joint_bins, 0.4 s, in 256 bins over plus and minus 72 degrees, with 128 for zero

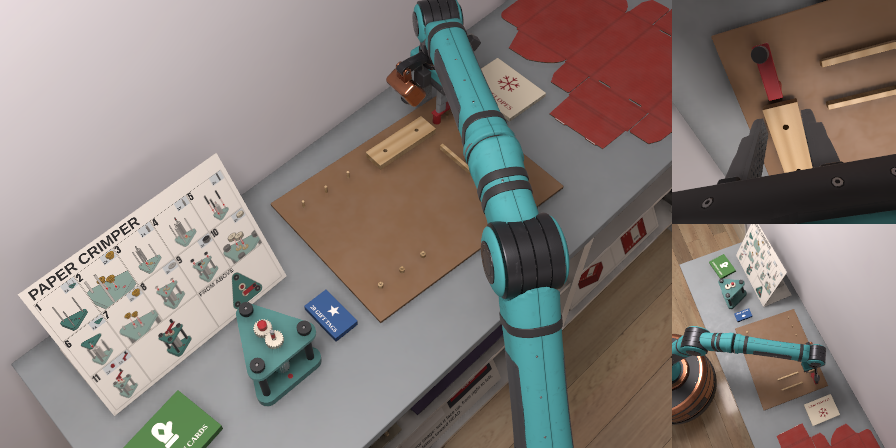R joints 10 32 62 0 86 -116, 953 -159 97, 0 0 -100, -96 -28 0, 36. Camera -152 376 1403, 55 -14 -82, -34 -94 -7

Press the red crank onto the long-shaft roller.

128 129 126 128 129 127 83
